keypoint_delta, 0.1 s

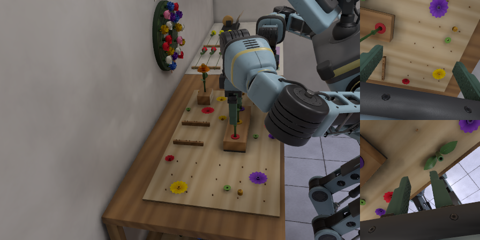R 296 619 1211, 0 100 1, 71 -1 70, 31. L 118 503 839, 0 100 1, -26 1 -96, 110. Base. Camera 1545, -5 53 85, 99 10 0

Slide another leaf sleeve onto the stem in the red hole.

R524528526501501499501501499 L500500500500501500500501500
